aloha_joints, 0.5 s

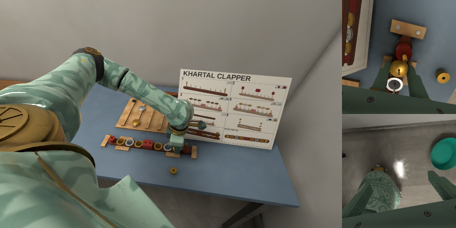R joints 34 -5 116 116 115 120 63, 47 -493 764, -1 0 -100, -72 -69 1, 110. L joints 84 56 -112 113 90 -76 29, 388 272 849, 1 1 -100, -82 -57 -1, 33. Torso joints 363. Base. Head 43 46. Camera 116 55 1401, 51 48 -72, 68 -73 0
[1.462, 0.979, -1.951, 1.976, 1.576, -1.324, 0.510, 0.30, 0.593, -0.083, 2.032, 2.019, 2.010, 2.099, 1.100, 1.00, 0.363, 0.000, 0.000, 0.000, 0.752, 0.798]

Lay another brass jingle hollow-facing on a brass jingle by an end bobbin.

[1.462, 0.979, -1.951, 1.975, 1.576, -1.324, 0.510, 0.43, 0.594, -0.083, 2.032, 2.019, 2.010, 2.099, 1.100, 1.00, 0.363, 0.000, 0.000, 0.000, 0.750, 0.798]
